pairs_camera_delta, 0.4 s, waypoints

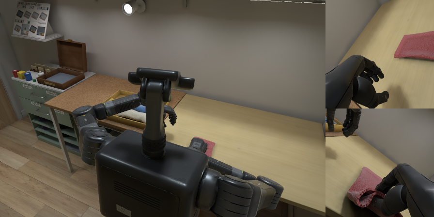R 159 214 1114, 12 54 83, 35 -81 47, 2, tips 15 30 124, 20 48 125, 4 47 125, -13 47 122, -27 49 109. L 34 87 1253, 11 85 52, -92 29 -28, 30, tips 15 -25 125, 21 -69 126, 4 -69 126, -12 -70 122, -27 -72 110. Base. Camera 1602, -1 -84 -54

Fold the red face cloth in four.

R: position x=+12 y=-29 z=+13 rotation rx=-10.3 ry=-2.2 rz=+3.6 grip=-2 thumb thumb_x=+1 thumb_y=+13 thumb_z=-4 index index_x=+0 index_y=-8 index_z=-3 middle middle_x=+1 middle_y=-4 middle_z=-2 ring ring_x=+0 ring_y=+0 ring_z=+0 little little_x=+0 little_y=+0 little_z=+0 | L: position x=+0 y=+0 z=+0 grip=+1 thumb thumb_x=+0 thumb_y=+0 thumb_z=+0 middle middle_x=+0 middle_y=+0 middle_z=+0 ring ring_x=+0 ring_y=+0 ring_z=+0 little little_x=+0 little_y=-1 little_z=+0 | base forward=+0 left=+0 turn_left=+0.0
